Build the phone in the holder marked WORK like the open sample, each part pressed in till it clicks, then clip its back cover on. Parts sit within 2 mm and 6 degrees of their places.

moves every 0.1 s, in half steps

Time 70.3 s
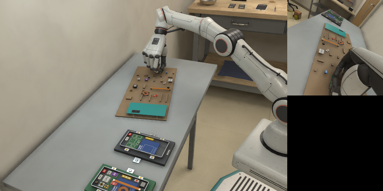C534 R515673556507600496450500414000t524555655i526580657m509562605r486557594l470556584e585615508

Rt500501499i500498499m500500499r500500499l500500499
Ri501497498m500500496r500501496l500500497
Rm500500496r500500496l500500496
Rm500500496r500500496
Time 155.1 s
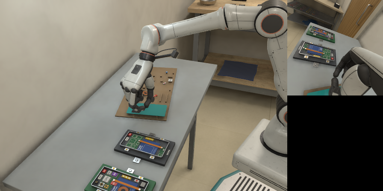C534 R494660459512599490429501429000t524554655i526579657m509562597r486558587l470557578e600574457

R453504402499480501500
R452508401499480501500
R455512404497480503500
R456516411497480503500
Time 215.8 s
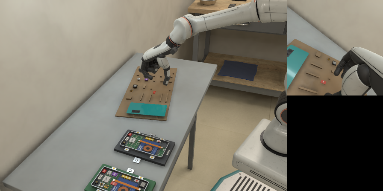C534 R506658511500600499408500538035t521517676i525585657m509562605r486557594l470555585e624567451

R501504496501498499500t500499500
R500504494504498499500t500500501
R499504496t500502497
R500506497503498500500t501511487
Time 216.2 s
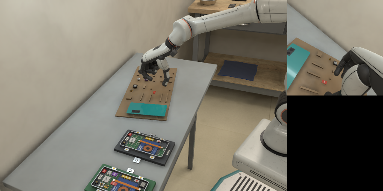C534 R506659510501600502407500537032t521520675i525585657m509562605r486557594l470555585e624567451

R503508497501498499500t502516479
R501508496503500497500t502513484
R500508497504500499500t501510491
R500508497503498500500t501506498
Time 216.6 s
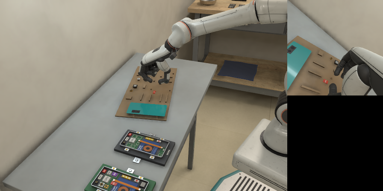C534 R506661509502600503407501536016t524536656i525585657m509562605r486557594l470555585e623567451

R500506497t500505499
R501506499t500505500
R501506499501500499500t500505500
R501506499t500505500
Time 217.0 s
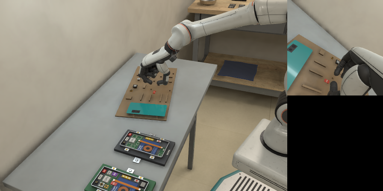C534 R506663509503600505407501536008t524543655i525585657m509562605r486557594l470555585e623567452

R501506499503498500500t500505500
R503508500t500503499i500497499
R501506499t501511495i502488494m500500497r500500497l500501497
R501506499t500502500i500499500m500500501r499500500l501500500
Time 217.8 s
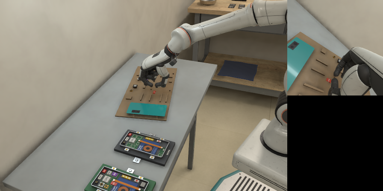C534 R505666509503600506406500535001t524550654i526582656m508562605r486557594l470556584e622567452

R503502500501500499500t500499501i500502501
R503504500
R501504499
R501502499
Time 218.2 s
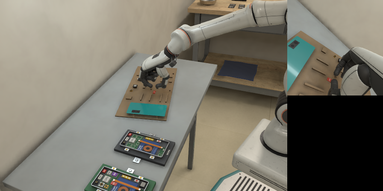C534 R505667509503600506406501535002t524549655i526584657m508562606r486557594l470556585e622567452

R503502500
R503502500
R501506501i499500500
R500508500
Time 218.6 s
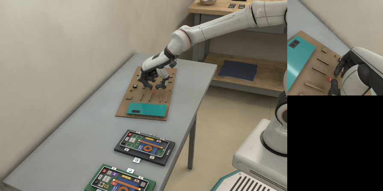C534 R505668509503600506406501535002t524549655i526584657m508562606r486557594l470556585e621567452

R501506499
hold
R503498500
hold
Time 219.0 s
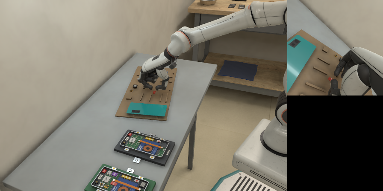C534 R505669509503600506406501535002t524549655i525584657m509562606r486557594l470556585e621567452

R503500500501500501500i501500500
R500506494501498504500
R499514490503498506500
R500516494
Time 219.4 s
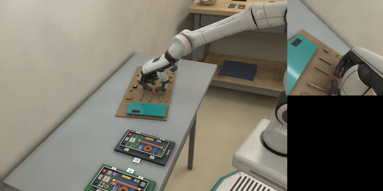C534 R505671507501600508406498534002t524549655i526584657m508562606r486557594l470556585e622567452

R503514497i499500500
R501510499
R500506500
hold
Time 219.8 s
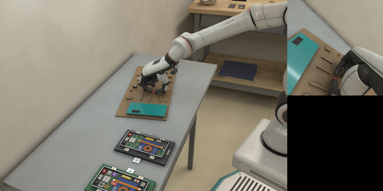C534 R505673507501600508406498534002t524550655i526584657m508562606r486557594l470556585e621567452

R503500500
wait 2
Rt500503500i500497500
Rt500505500i500495500
hold
Rt500504500i500495500
Rt500503500i501495500
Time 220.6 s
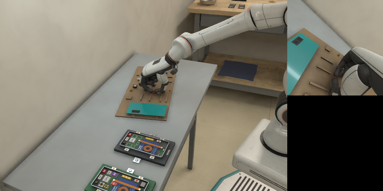C534 R505673507500600508406498534000t524554655i526580657m509561605r486557594l470556585e621567452

Rt500503500i501495500
Rt500500499i500498499m500501500r500500499
Rt500501498i500497498m500501497r500501497l500500497
R503500500t500503498i500496498m500500496r500500496l501500496
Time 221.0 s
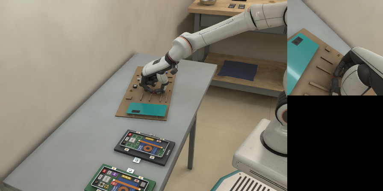C534 R505673507500600508406498534000t524554655i526579657m509562604r486557593l470556584e621567452

R503494500m500500495r500500496
R503486500m500500495r500500496l501501497
R501478501l500501497
R500474497500498500500m500500497r500501497
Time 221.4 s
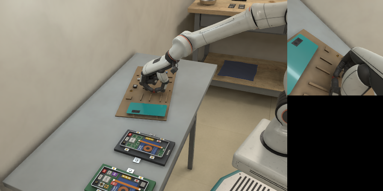C534 R505671507500600508406498534000t524554655i526578657m509562598r486557588l470556579e622567452

R499474487499490501500
R497474475497480500500
R496474459497472500500
R491474443496468501500
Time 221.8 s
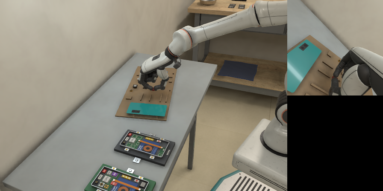C534 R504666504500600507403498524000t524554655i526578657m509562597r486558587l470557578e624567451

R490476434494466500500
R489482429494466500500
R489486424494464500500
R487488419493464499500
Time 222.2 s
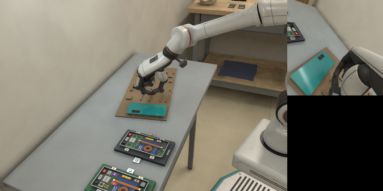C534 R501662486498600505400498495000t524554655i526578657m509562597r486558587l470557578e625567449

R487490419493466499500
R486492418493466499500
R487496417493464499500
R487496417493464499500
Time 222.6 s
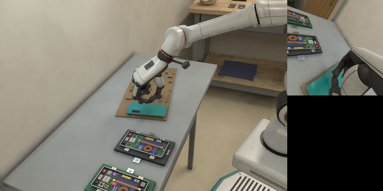C534 R498660471499600502404499473000t524554655i526578657m509562597r486558587l470557578e622567450

R487498417493464499500
R486500415493464499500
R486502415494466497500
R486504418494466497500
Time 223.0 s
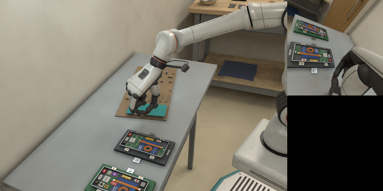C534 R495660450501600499416500446000t524554655i526578657m509562597r486558587l470557578e616568450

R487506419494464497500
R489508424494466497500
R487510425494466497500
R487512428494466497500
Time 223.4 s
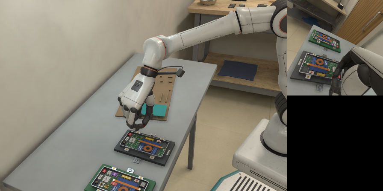C534 R492662433504600497433500426000t524554655i526578657m509562597r486558587l470557578e606571449

R489516438496468496500
R493516451497472497500
R496516465496476499500
R499514479496484499500
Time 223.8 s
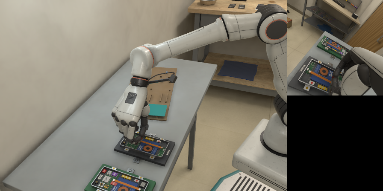C534 R490666422507600497451500413000t524554655i526578657m509562597r486558587l470557578e596574448

R500512492497492500500
R501510499
R501504501500500500500
R503502500
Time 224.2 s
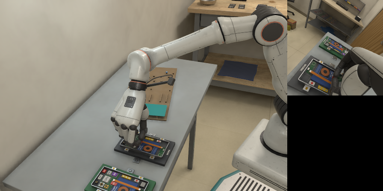C534 R489668421507600496454500411000t524554655i526578657m509562597r486558587l470557578e594576448

Rt502504498i501498499
hold
R501498501499502499500
R500502503496512493500
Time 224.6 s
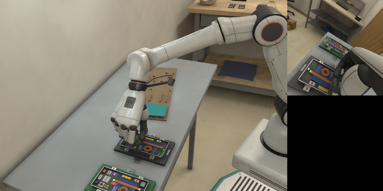C534 R490668420507600496454500411000t524554655i527578657m509562597r486558587l470557578e594576448

R497506503496518487500
R499506504497512492500
R501502501
hold
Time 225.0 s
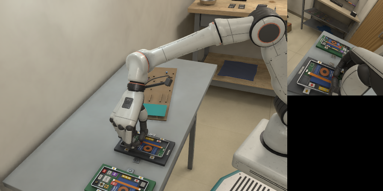C534 R489670421513599492447501415000t524554655i527579657m509562597r486558587l470557578e592576449

R503498500501500501500
hold
hold
Rt501503499i500498499
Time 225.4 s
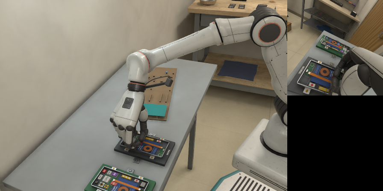C534 R489670421513599493447501415000t524554655i527579657m509562597r486558587l470557578e593576448

Rt500501500i500499500
Rt500499500i500501500
Rt500498500i500502500
Rt500497500i500503500
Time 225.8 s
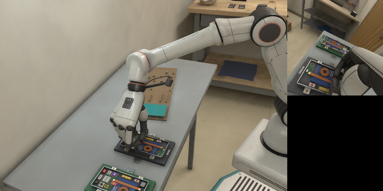C534 R489670421513599493447501415000t524553655i527579657m509562597r486558587l470557578e593576448

Rt500497500i500503500
Rt500494500i499507500m500500502r500500502l500500501
Rt500493499i498510499m500500505r500500503l500500502
Ri498510499m500500506r500498504l501498504
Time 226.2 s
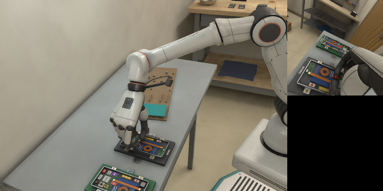C534 R489670421513599493447501415005t524547655i526587657m509562599r486558588l469557579e593576448

Ri498506499m500499505r500500503
Rm500500503r499500503l500500502
Rm500500502r499500503l500500502
R503494500i499499499m500501502
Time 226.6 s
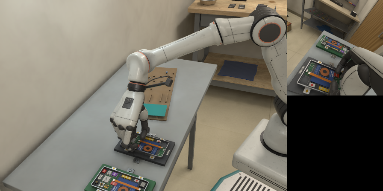C534 R489670421513599493447501415012t524544654i524593656m509562604r486557593l469555583e593576448

R503488500i500498499r500500502l501500502
R501482504500502500500i500497500
R500478517500510500500i500497500
R500474537500520500500i500497500
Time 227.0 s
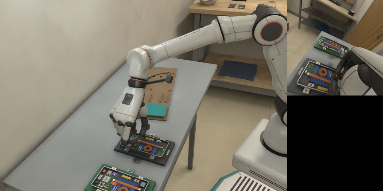C534 R489666423513599492442501418010t524544654i525590656m509562605r486557594l470555585e594575449

R499474564501528501500i500497500
R496476586500534503500
R496480603500536503500
R497482610501536501500
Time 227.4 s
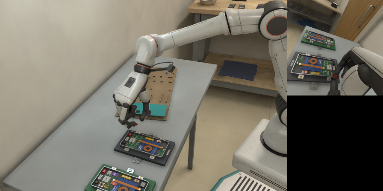C534 R488662440509599490426500433009t524545654i525588656m509562605r486557594l470555585e601573452

R497488610503536500500
R496490612504536501500
R494494613504536501500
R494496613504534501500
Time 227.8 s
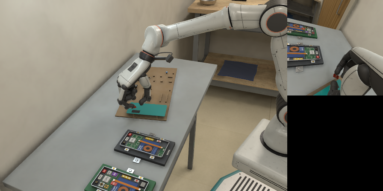C534 R486660467506599488409500458009t524545654i525588656m509562605r486557594l470555585e604572456

R494498613504534501500
R494500613504534501500
R496504612504534501500
R496506612504536501500
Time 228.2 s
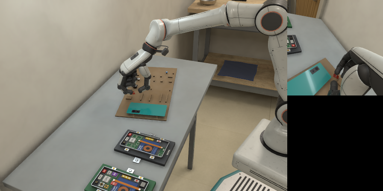C534 R484660491502599488401500483009t524545654i525588656m509562605r486557594l470555585e603573461

R494508610504536501500i499499500
R496512609504538501500
R494516599506536500500
R496518581506532500500
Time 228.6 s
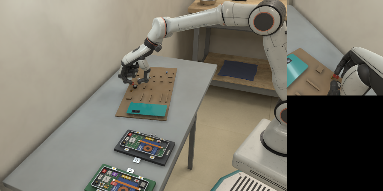C534 R483664514499599489401501510009t524545654i525588657m509562605r486557594l470555585e601575467

R497518557504526501500i499500500
R501516535504520501500
R501514513504510501500
R500512503
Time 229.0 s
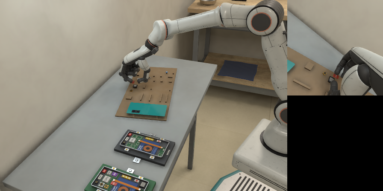C534 R482667521497600491403500523009t524545654i525588657m509562605r486557594l470555585e600576468

R501506499503500500500
R501502499
hold
hold
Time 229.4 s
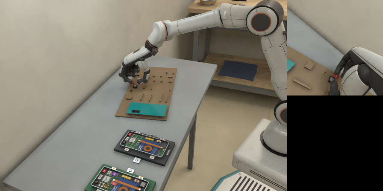C534 R482668521498600492403500523009t524545654i525588657m509562605r486557594l470555585e600576468

R503492500
R503486497
R504482490500494500500
R504482479497486500500
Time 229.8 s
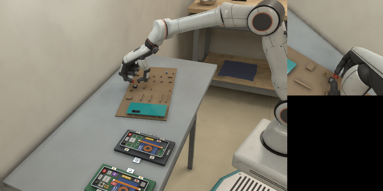C534 R483665519498600491402500519009t524545654i525588657m509562605r486557594l470555585e601576468

R504482465497480500500
R504480448494476500500
R508482426494470500500
R510482411493466499500
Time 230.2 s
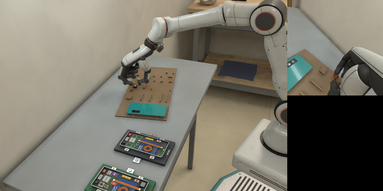C534 R484662506500599489400500499009t524545654i525588657m509562605r486557594l470555585e602575466

R511486401494464497500
R510490394493464499500i500500499
R511492390492464497500
R510492391493464496500
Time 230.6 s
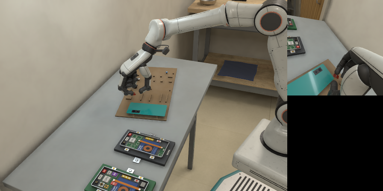C534 R486660483505599486404501473009t524545654i525589656m509562605r486557594l470555585e603573461

R511498390493464496500
R511500390493464496500
R510502388493464496500
R510502388493464496500
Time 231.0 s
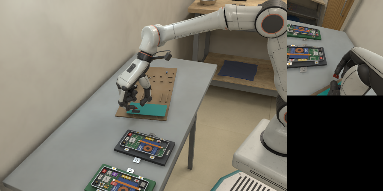C534 R488660459512598485415502448009t524545654i525589656m509562605r486557594l470555585e601573457

R510506391493464496500
R510508391494464494500i499500501
R510512397494466494500
R510514405494466494500
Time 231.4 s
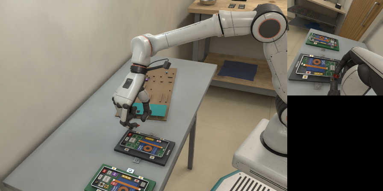C534 R490662438518597487429504429010t524545654i525589657m509562605r486557594l470555585e596575453

R507518422494470494500
R506518441496474496500
R506516458496480496500
R504514473497486497500
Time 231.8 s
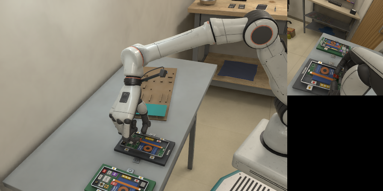C534 R491666424524596489445504416010t524545654i525589657m509562605r486557594l470555585e589579450

R503514489499492499500i500499499
R503512497
hold
R501502501
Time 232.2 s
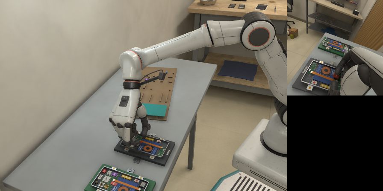C534 R491668423525596489449504414009t524544654i525588656m509562605r486557594l470555585e587580450

hold
hold
hold
R504500501
R504502501497500500500
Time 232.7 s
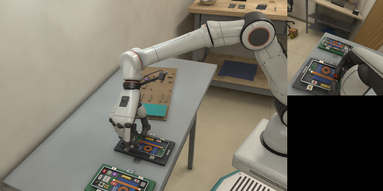C534 R491669423525596489448504414009t524544654i525588656m509562605r486557594l470555585e587580450

R503504500
R503504500500500500500
hold
R503500500
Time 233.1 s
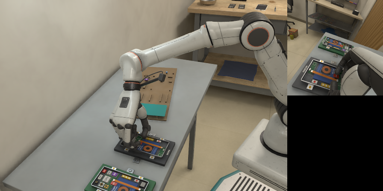C534 R491670423526596489448504414010t524544654i525589656m509562605r486557594l470555585e586580450

hold
hold
hold
R501498499
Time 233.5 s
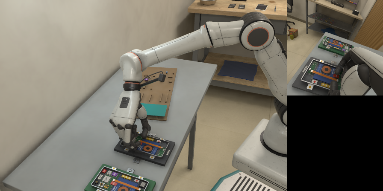C534 R491670423526596489448504414010t524544654i525589656m509562605r486557594l470555585e586580450

hold
R500498497
R500496497i499499500
R501496496
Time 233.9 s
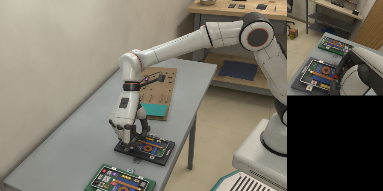C534 R491670423526596489448504414009t524544654i525588656m509562605r486557594l470555585e586580450

R501498496i500500501
Ri500501500
Ri500500499
Ri500500499
hold
R503496500
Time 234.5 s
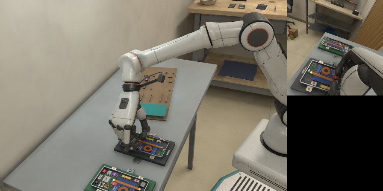C534 R491670422526596489448504414010t524544654i525589656m509562605r486557594l470555585e586580450

R503490500
R503482503
R501478513501508501500
R500476528500516503500
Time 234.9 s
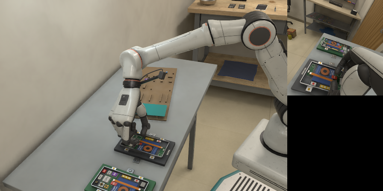C534 R490667424525596488445504417010t524544654i525589656m509562605r486557594l470555585e587579450

R500474551501524504500
R499474572501530504500
R497478585501532504500
R494482593504532504500
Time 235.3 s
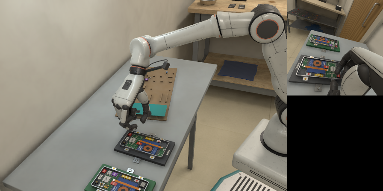C534 R489662439519597484428502431010t524544654i525589656m509562605r486557594l470555585e594576454

R496484600506534506500
R497488602506534506500
R497492602504534504500
R494494602506532503500
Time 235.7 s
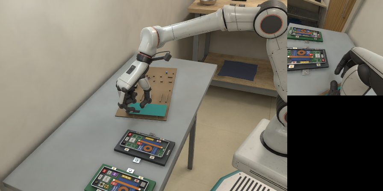C534 R487660462511598482412501452010t524544654i525589656m509562605r486557594l470555585e600574457

R496494603506532503500
R494496602507532504500
R496498603508532503500
R494502602508532503500
